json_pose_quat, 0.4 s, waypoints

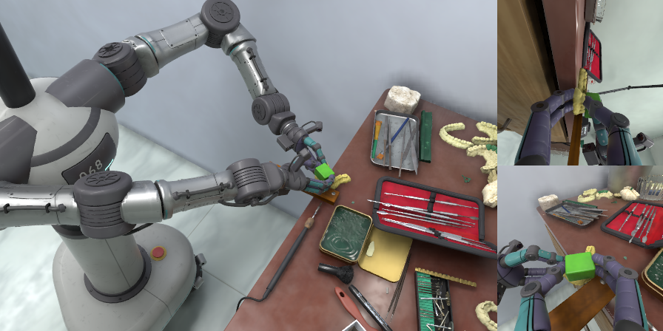R 451 236 28, 46 79 -42, 86 -50 0, 26, tips 0 -19 96, 8 18 97, -8 19 97. L 437 269 7, 92 -39 -7, 6 -3 100, 6, tips 0 8 95, 8 -9 96, -8 -9 96. Camera 608 -261 704, -33 51 -79, 84 54 0
{"right": {"position": [0.451, 0.236, 0.028], "rotation": [0.268, -0.729, -0.420, -0.469], "gripper": 0.026, "thumb": [0.000, -0.019, 0.096], "index": [0.008, 0.018, 0.097], "middle": [-0.008, 0.019, 0.097]}, "left": {"position": [0.437, 0.269, 0.007], "rotation": [0.569, 0.609, 0.404, 0.377], "gripper": 0.006, "thumb": [0.000, 0.008, 0.095], "index": [0.008, -0.009, 0.096], "middle": [-0.008, -0.009, 0.096]}}

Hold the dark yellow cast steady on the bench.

{"right": {"gripper": 0.030, "thumb": [0.000, -0.021, 0.096], "index": [0.008, 0.020, 0.097], "middle": [-0.008, 0.021, 0.097]}, "left": {"gripper": 0.000, "thumb": [0.000, -0.008, 0.085], "index": [0.008, 0.004, 0.090], "middle": [-0.008, 0.005, 0.090]}}
